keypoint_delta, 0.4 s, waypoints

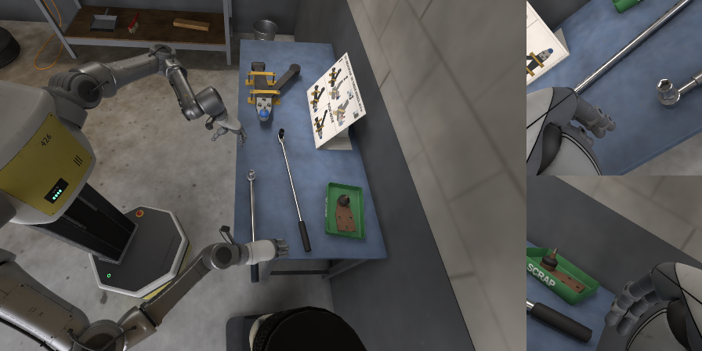R 99 897 217, 41 90 17, 90 -43 8, 43, tips 14 21 134, 25 80 135, 7 80 136, -11 81 131. L -95 873 663, -26 97 -3, -96 -26 -10, 104, tips 9 9 133, 24 -111 135, 7 -112 135, -12 -107 132. Base. Camera 1025, 6 87 50, 100 -7 0

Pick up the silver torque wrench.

R493502491494502500503499501t500498500i500502500m500502500r500502500 L507506473538518504500491499t503485501i501510500m500512500r500510499 B500500500
